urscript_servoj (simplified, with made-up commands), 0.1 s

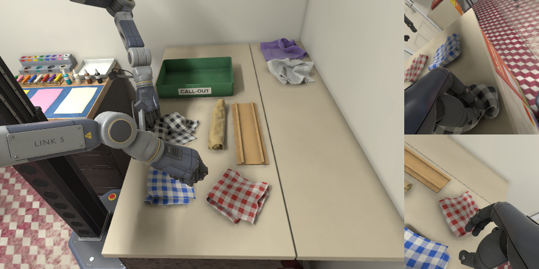R joints 65 75 -114 96 45 -38 53, 512 -250 127, -1 10 -99, 100 6 -1, 32, tips 15 23 125, 24 70 126, 6 70 125, -10 41 66, -22 40 59. L joints 55 56 -124 100 63 -34 -25, 336 52 39, 0 0 -100, -20 98 0, 0, tips 13 -39 125, 23 -46 124, 3 -48 125, -10 -43 56, -22 -42 51. Torso joints 807. Base. Camera 602 -631 641, -8 71 -70, 100 4 -7
right: servoj([1.1287, 1.3151, -1.9838, 1.6787, 0.7919, -0.6600, 0.9262])
right: rq_move(169)
right: set_thumb([0.015, 0.023, 0.125])
right: set_index([0.024, 0.070, 0.126])
right: set_middle([0.006, 0.070, 0.125])
right: set_ring([-0.010, 0.041, 0.066])
right: set_little([-0.022, 0.040, 0.059])
left: servoj([0.9594, 0.9700, -2.1636, 1.7371, 1.0924, -0.5888, -0.4348])
left: rq_move(255)
left: set_thumb([0.013, -0.039, 0.125])
left: set_index([0.023, -0.046, 0.124])
left: set_middle([0.003, -0.048, 0.125])
left: set_ring([-0.010, -0.043, 0.056])
left: set_little([-0.022, -0.042, 0.051])
set_torso([0.807])
set_base([0.000, 0.000, 0.0000])

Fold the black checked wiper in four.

right: rq_move(170)
right: set_thumb([0.015, 0.022, 0.124])
right: set_middle([0.006, 0.071, 0.126])
right: set_little([-0.021, 0.040, 0.059])
left: set_thumb([0.017, -0.060, 0.117])
left: set_index([0.021, -0.041, 0.121])
left: set_middle([0.005, -0.038, 0.120])
left: set_ring([-0.011, -0.044, 0.056])
left: set_little([-0.021, -0.042, 0.051])
